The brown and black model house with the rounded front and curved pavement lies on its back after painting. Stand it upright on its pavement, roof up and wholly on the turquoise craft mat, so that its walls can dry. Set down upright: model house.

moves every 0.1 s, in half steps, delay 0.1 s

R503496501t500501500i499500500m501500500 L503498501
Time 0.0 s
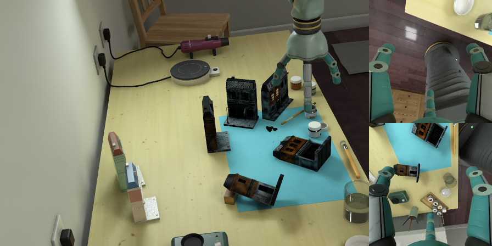C533 R555661526500600500578500437142t500418647i571541647m429541647e590597588 L622676449500600500422500563142t500582647i571459647m429459647e686623418

R500496500503496501500t500509500i492496500m508496500
R495498498510490501500t500512500i490494500m510494500
R486500496517480502500t500511500i491494500m509494500
R477502492524470502500t500508499i491495499m509495499
R472506491525464504500t500506500i492495500m508495500
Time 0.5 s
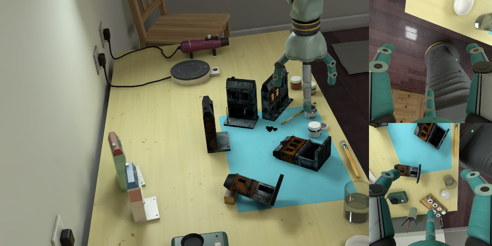C533 R554661526499600506582504443123t500431647i560535647m440535647e589595582 L622676449500600500422500563142t500582647i571459647m429459647e686623418

R469510490525458504500t500505500i497498500m503498500
R470516492524456505500t500505500i497498500m503498500
R470518492521454504500t500502501i490494500m510494500
R472522491519454505500t500499500i498499500m502499500e480510456
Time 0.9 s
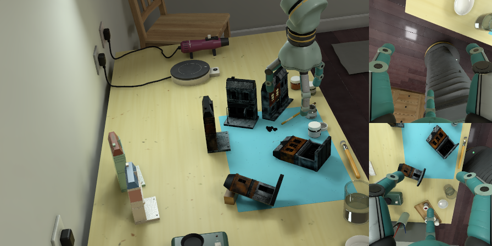C533 R547664524494598521594513468106t500438647i553530647m447530647e588592571 L622677449500600500422500563142t500582647i571459647m429459647e686623418

R472524491517454506500t500501500i497498500m503498500e476520470
R475528491516454507500i504502500m496502500e476524477
R475528493515454506500
R475530493515452506500
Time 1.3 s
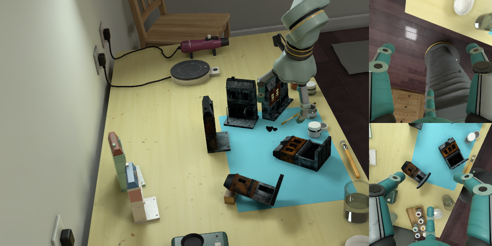C533 R543668523485595527598518492104t500438647i551529647m449529647e585595567 L622677449500600500422500563142t500582647i571459647m429459647e686623418

R475530493513452507500t500501500 L504496500
R478532494514452508500
R480532493514452508500
R481532495516452507500
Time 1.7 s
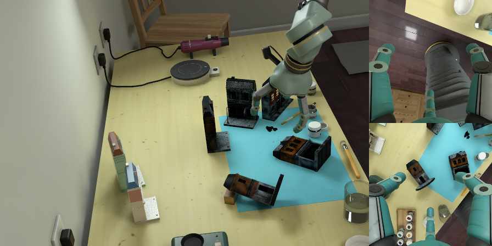C533 R538674522474592529596520520106t500439647i553530647m447530647e583596565 L622676449500600500422500563142t500582647i571459647m429459647e686623418

R481534495517454506500
R481534495517454506500
R481534495518454508500
R480534497520454507500e480524486
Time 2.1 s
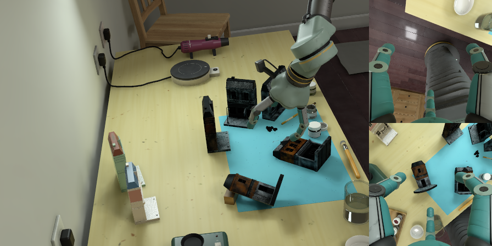C533 R534680521463588529586520547106t500439647i553530647m447530647e582597562 L622676449500600500422500563142t500582647i571459647m429459647e686623418

R480534497522456506500e476532490
R481536499522456506500
R481536499523458508500
R483536498525458509500e483524478
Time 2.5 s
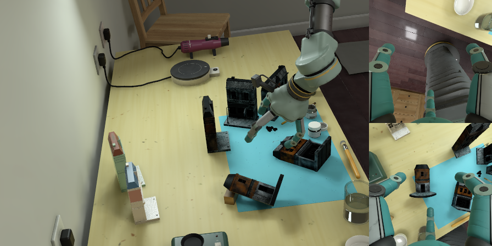C533 R529687520451582529568515572106t500439647i553530647m447530647e579601561 L622676449500600500422500563142t500582647i571459647m429459647e686623418

R483536498527458508500e480528477
R483536498529458507500e479530475
R481536499529460507500
R482536501530462508500
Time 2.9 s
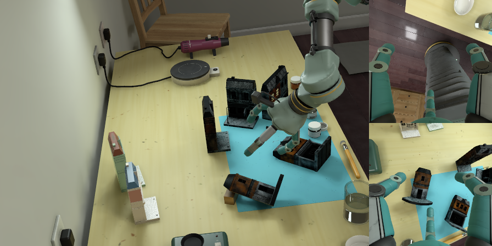C533 R525693520441576529548504588106t500439647i553530647m447530647e576605557 L622676449500600500422500563142t500582647i571459647m429459647e686622418

R482536501532464507500
R483536503533464506500e486526459
R481536504535464505500e483534466
R481536504535466505500e483536466
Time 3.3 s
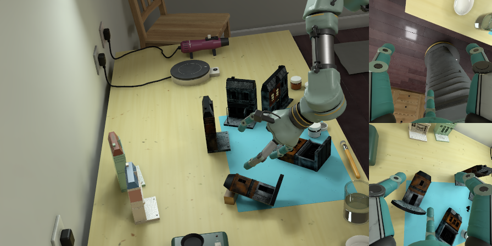C533 R522699520433569529531490595106t500439647i553530647m447530647e574608551 L623676449500600500422500563142t500582647i571459647m429459647e686622418

R481536504536466507500
R481532504536470507500e490532453
R484530504533472506500e487536461
R487524505528478505500e489532472
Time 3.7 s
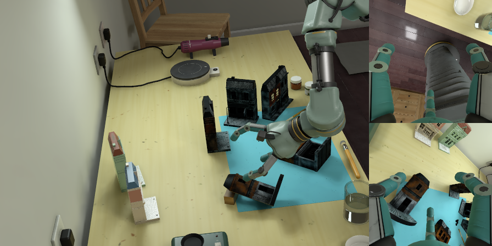C533 R518705521426560529514471595106t500439647i553530647m447530647e573613544 L622676449500600500422500563142t500582647i571459647m429459647e686623418

R490518503523482503500e490528478
R495510503515488503500
hold
hold
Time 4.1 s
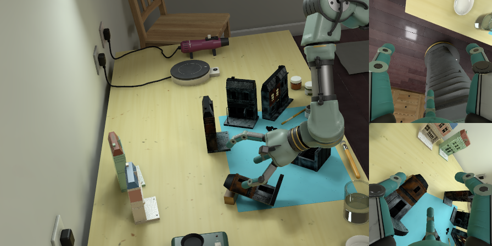C533 R516708521422555529505459591106t500439647i553530647m447530647e571616541 L622676449500600500422500563142t500582647i571459647m429459647e686622418

R503498501
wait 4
R505494502
R505492502
hold
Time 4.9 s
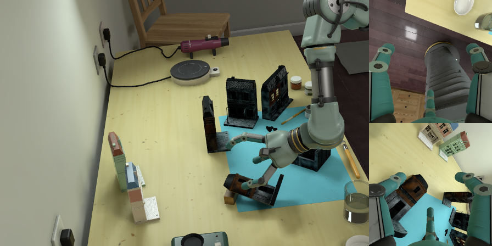C533 R516708521421555529505459591106t500439647i553530647m447530647e572616542 L622676449500600500422500563142t500582647i571459647m429459647e686622418

hold
hold
R497506504503494501500
R494514506505486502500
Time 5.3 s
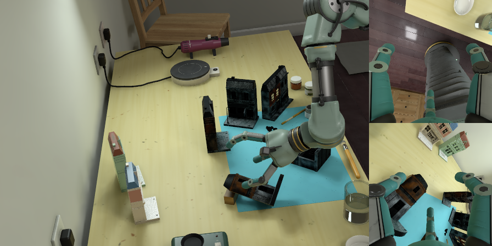C533 R516709521421554528503458591106t500439647i553530647m447530647e572616542 L622676449500600500422500563142t500582647i571459647m429459647e686622418

R492524511511476503500
R491528512511470503500
R479538512511474503500
R464546513506482503500e485542494
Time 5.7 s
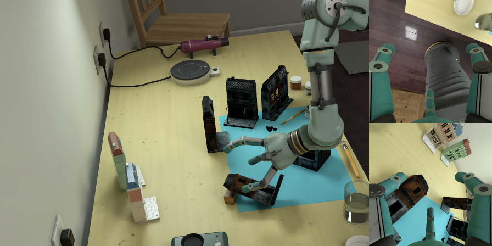C533 R514713523417552520492453588106t500439647i553530647m447530647e570620543 L622676449500600500422500563142t500582647i571459647m429459647e686622418

R454546512504490503500e486548487
R453542510t500504500i497499500m503499500
R459532509t500512500i490495500m510495500
R468524509
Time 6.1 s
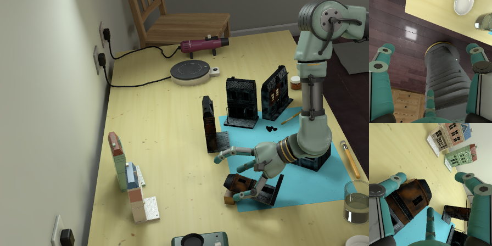C533 R506721524416551517489452587099t500443647i550529647m450529647e568627542 L622677449500600500422500563142t500582647i571459647m429459647e686623418

R476516507t500508500i490494500m510494500
R484510504t500504500i490494500m510494500
R489504501t500503500i490494500m510494500
R494502501t500505500i490494500m510494500
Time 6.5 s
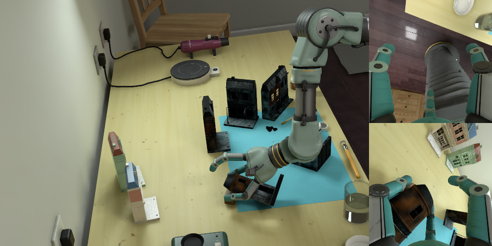C533 R502724525416551517488452587071t500453647i536521647m464521647e567630542 L622676449500600500422500563142t500582647i571459647m429459647e686623418

R497500502t500511500i489494500m511494500
R497500504t500512500i489494500m511494500
Rt500512500i490494500m510494500
R498498501t500513500i495497500m505497500
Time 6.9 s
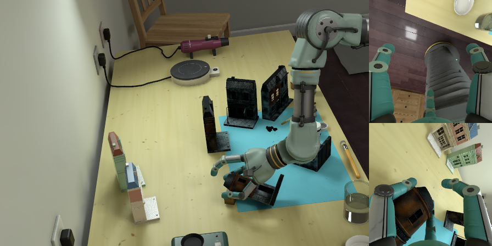C533 R501725526416551517488452587048t500464647i526515647m474516647e567631543 L622676449500600500422500563142t500582647i571459647m429459647e686623418

R498498501t500501499i498499499m502498499
R498498501t500501499i496497498m505497498
Ri495497498m506496497
Rt500506499i492495498m508495498
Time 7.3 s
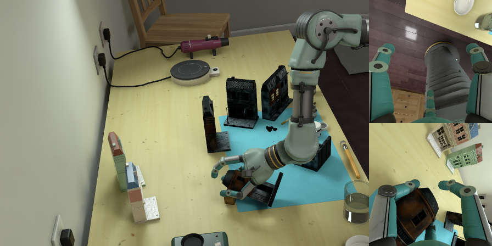C533 R500725526416551517488452587038t500468646i521512646m479512646e566631543 L622676449500600500422500563142t500582647i571459647m429459647e686623418

Rm506496498
Rt500505499
Rt500503500
Rt500501500i500500501m500500501
Rm500500501
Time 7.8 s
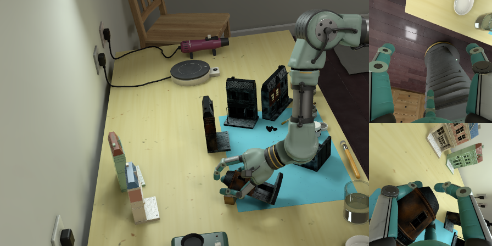C533 R500725526416551517488452587026t500474646i516509645m483510645e566631543 L622676449500600500422500563142t500582647i571459647m429459647e686623418

Rt500501500m501500501
Ri499500500m502499500
hold
Rm502498499
Rt500502500i499499500
R504492500500502500500
R509488500
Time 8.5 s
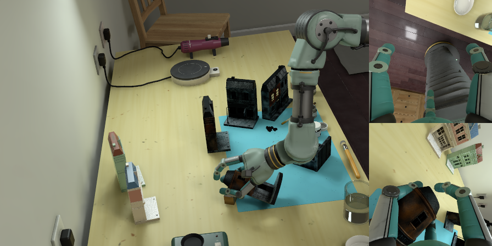C533 R500725526416551517489452587024t500475646i515508645m485509645e566631543 L622676449500600500422500563142t500582647i571459647m429459647e686623418

R517478497498506501500m502498500
R526472497498508501500i499500500
R534464495496512500500
R540462494496514500500
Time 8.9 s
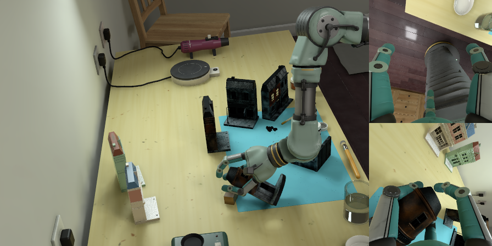C533 R503722525416551520492453588022t500475646i514508645m486509645e567628542 L622676449500600500422500563142t500582647i571459647m429459647e686623418

R548462491496514500500
R554464490497514502500t500502500i499499500
R560470489497514502500e509480483
R564474487497514502500m501498500e506486490
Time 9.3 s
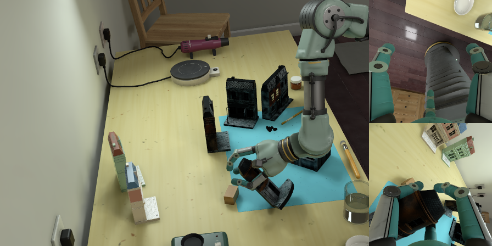C533 R511716524418551525499455589021t500476646i513508645m486508645e570622539 L623676449500600500422500563142t500582647i571459647m429459647e686623418

R564482487496512500500t500502500m502498500e503494489
R559486487496510500500i499499500
R552486487m502498499
R543484492
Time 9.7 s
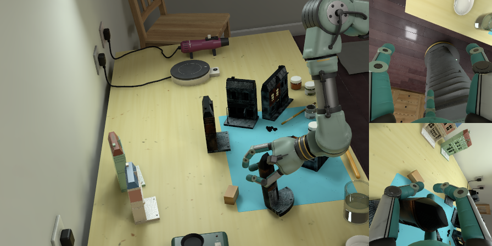C533 R521714522419552529505457590019t500477646i512507645m487508645e571620537 L622676449500600500422500563142t500582647i571459647m429459647e686622418

R531482506
R516484521
R501488538
R490492552
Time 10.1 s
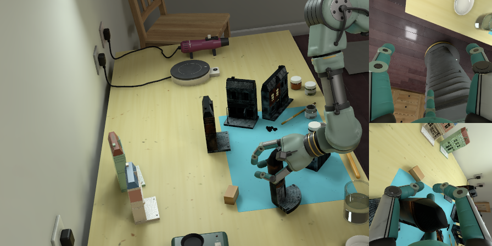C533 R525712524419552529505457590018t500477646i512507645m487508645e571618538 L623676449500600500422500563142t500582647i571459647m429459647e686622418

R484494562
R482496565
R482498565
R482498561
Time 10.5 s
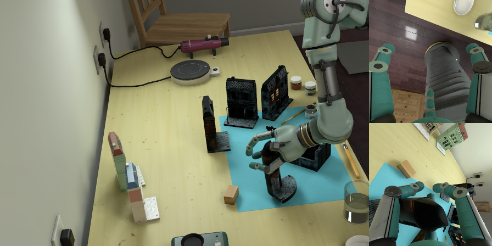C533 R521712535420552529505457590018t500477646i512507645m487508645e570617548 L622676449500600500422500563142t500582647i571459647m429459647e686622418

R486502552e499500523
R489504541e502498499
R493508525e501500481
R498508513e500504479
